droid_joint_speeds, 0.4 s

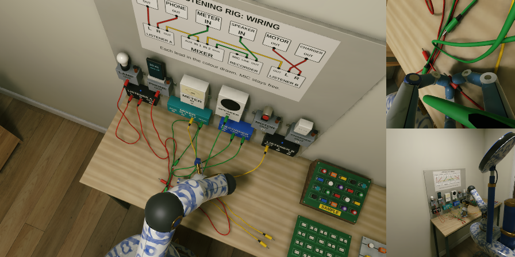R joints -6 34 -27 115 51 65 27, 441 24 13, -7 56 -83, 11 -82 -56, 8, tips 0 -10 130, 12 5 133, -12 5 132. Torso joints 461. Base. Camera 199 -93 1282, 35 13 -93, 38 -92 1

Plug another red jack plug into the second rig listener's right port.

[-0.03, -0.37, -0.11, 0.31, -0.19, 0.02, 0.02, 1.00, 0.000, 0.007, -0.005, -0.010, -0.005, -0.007, 0.008, -0.005, -0.006, 0.000, 0.000, 0.000, 0.000]
